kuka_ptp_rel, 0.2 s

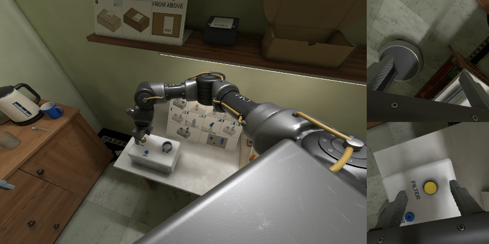R joints 73 16 -87 85 -71 -24 114, 578 -69 144, 24 18 -96, 61 -79 0, 70. L joints 123 53 -123 128 -73 12 -134, 419 354 322, 0 -1 -100, 91 -43 0, 110. Torso joints 858. Base. Head -31 50. Camera 117 -39 750, 55 -33 -77, -51 -86 0

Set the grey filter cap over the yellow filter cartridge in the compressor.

R: PTP_REL {A1 -1.68, A2 3.19, A3 1.17, A4 10.94, A5 0.69, A6 -7.59, A7 8.72}
